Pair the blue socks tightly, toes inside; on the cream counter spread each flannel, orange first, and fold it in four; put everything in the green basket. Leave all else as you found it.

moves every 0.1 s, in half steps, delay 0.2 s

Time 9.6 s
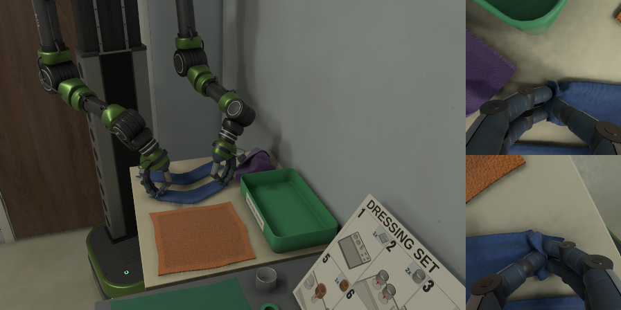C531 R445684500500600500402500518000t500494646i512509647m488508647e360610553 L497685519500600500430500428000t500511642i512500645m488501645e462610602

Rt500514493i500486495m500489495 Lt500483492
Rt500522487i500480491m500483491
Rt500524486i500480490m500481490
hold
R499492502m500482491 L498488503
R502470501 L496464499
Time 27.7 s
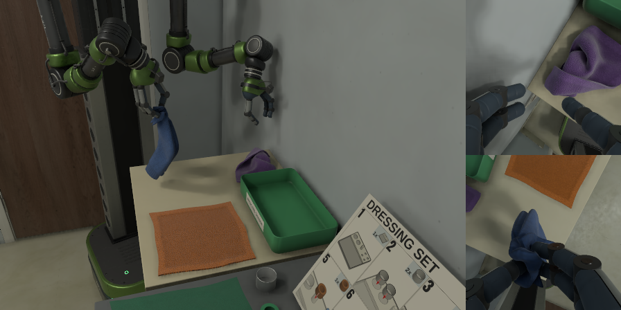C531 R446618503513599492433503426000t500481643i512496644m488496644e372610543 L528646562531595501430523432040t500529645i512472646m488472646e450610614

hold
hold
hold
hold
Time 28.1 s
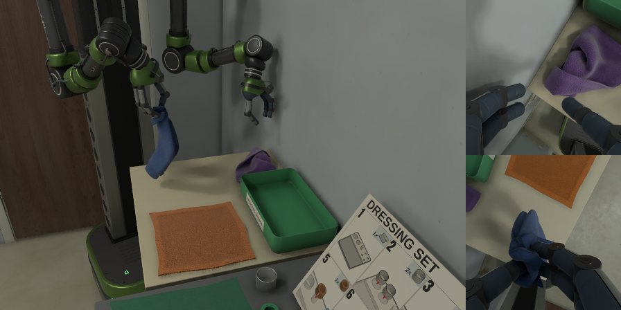C531 R446618503513599492433503426000t500481643i512496644m488496644e372610543 L528646562531595501430523432040t500529645i512472646m488472646e450610614

hold
hold
R504532508506500509500
R513566513513500521500
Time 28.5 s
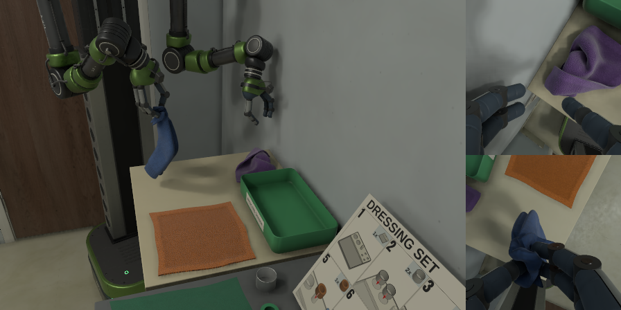C531 R446618503513599492433503426000t500481643i512496644m488496644e372610543 L528646562531595501430523432040t500529645i512472646m488472646e450610614

R526592525513498523500
R537598535510496517500
R547598549506494509500
R551596557502494504500
